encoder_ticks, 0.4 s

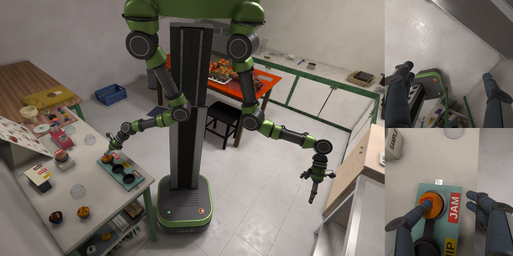R joints 98 -33 101 49 -34 70, 61 -488 69, -28 -45 -85, -84 54 -1, 66, tips 0 -42 146, 12 41 147, -12 41 147. L joints 54 15 79 39 -79 107, 439 592 167, 3 1 -100, 96 -28 2, 126, tips 0 75 145, 12 -74 147, -12 -74 147. Torso joints 833. Base. Camera 993 -86 1022, -77 9 -63, 7 100 5
3158,1675,3199,2601,1663,2845,66,0,-42,146,12,41,147,-12,41,147,2659,2224,2942,2489,1147,3265,126,0,75,145,12,-74,147,-12,-74,147,833,0,0,2048

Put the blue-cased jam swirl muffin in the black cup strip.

3155,1666,3231,2574,1646,2877,67,0,-43,146,12,41,147,-12,41,147,2659,2223,2943,2489,1147,3265,126,0,75,145,12,-74,147,-12,-74,147,833,0,0,2048
